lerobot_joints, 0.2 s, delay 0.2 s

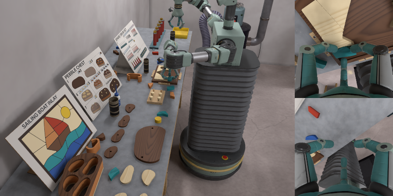R joints 129 69 -100 117 -116 136 -15, 360 -361 225, 0 0 -100, -97 -26 0, 55, tips 0 -35 137, 31 18 137, -31 18 137. L joints 96 35 -99 125 -119 98 -28, 387 125 25, -1 -1 -100, 3 -100 1, 35, tips 0 26 132, 22 -13 133, -23 -13 133. Torso joints 329. Base. Camera 347 1820 981, 10 -83 -55, -99 -11 0
{"right_j1.pos": 129.2, "right_j2.pos": 68.5, "right_j3.pos": -100.2, "right_j4.pos": 116.8, "right_j5.pos": -116.0, "right_j6.pos": 135.8, "right_j7.pos": -15.4, "right_grip.pos": 39, "right_thumb_x.pos": 0.0, "right_thumb_y.pos": -35.4, "right_thumb_z.pos": 136.8, "right_index_x.pos": 31.0, "right_index_y.pos": 17.5, "right_index_z.pos": 136.8, "right_middle_x.pos": -31.1, "right_middle_y.pos": 18.2, "right_middle_z.pos": 136.8, "left_j1.pos": 95.6, "left_j2.pos": 35.4, "left_j3.pos": -99.3, "left_j4.pos": 125.5, "left_j5.pos": -119.4, "left_j6.pos": 98.3, "left_j7.pos": -28.4, "left_grip.pos": 25, "left_thumb_x.pos": 0.0, "left_thumb_y.pos": 25.6, "left_thumb_z.pos": 132.0, "left_index_x.pos": 22.1, "left_index_y.pos": -12.6, "left_index_z.pos": 132.8, "left_middle_x.pos": -22.6, "left_middle_y.pos": -12.9, "left_middle_z.pos": 132.6, "t1.pos": 328.6, "forward.pos": 0.0, "left.pos": 0.0, "turn_left.pos": 0.0}

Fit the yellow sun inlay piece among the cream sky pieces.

{"right_j1.pos": 129.2, "right_j2.pos": 68.5, "right_j3.pos": -100.2, "right_j4.pos": 116.8, "right_j5.pos": -116.0, "right_j6.pos": 135.9, "right_j7.pos": -15.4, "right_grip.pos": 39, "right_thumb_x.pos": 0.0, "right_thumb_y.pos": -35.5, "right_thumb_z.pos": 136.8, "right_index_x.pos": 31.2, "right_index_y.pos": 17.7, "right_index_z.pos": 136.9, "right_middle_x.pos": -31.0, "right_middle_y.pos": 18.2, "right_middle_z.pos": 136.9, "left_j1.pos": 96.1, "left_j2.pos": 35.4, "left_j3.pos": -99.0, "left_j4.pos": 125.5, "left_j5.pos": -118.8, "left_j6.pos": 98.6, "left_j7.pos": -28.6, "left_grip.pos": 27, "left_thumb_x.pos": 0.0, "left_thumb_y.pos": 27.4, "left_thumb_z.pos": 132.9, "left_index_x.pos": 23.5, "left_index_y.pos": -13.5, "left_index_z.pos": 132.8, "left_middle_x.pos": -24.1, "left_middle_y.pos": -13.8, "left_middle_z.pos": 132.6, "t1.pos": 328.6, "forward.pos": 0.0, "left.pos": 0.0, "turn_left.pos": 0.0}
